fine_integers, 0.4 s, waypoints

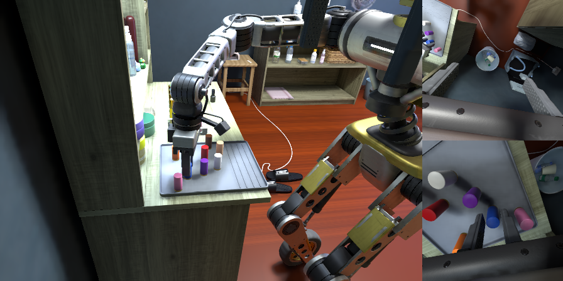R 536 -81 39, 0 0 -100, 43 90 0, 28. L 460 241 407, 0 0 -100, 0 100 0, 110. Base. Camera 680 458 469, -30 -79 -53, -94 33 5
53554,-8056,3872,6863,30652,17,2787,45976,24073,40666,2,31408,0,11000,0,0,0

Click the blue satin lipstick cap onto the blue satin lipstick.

53553,-8056,3772,6868,30644,23,887,45972,24078,40664,3,31408,-1,11000,-9,-4,0
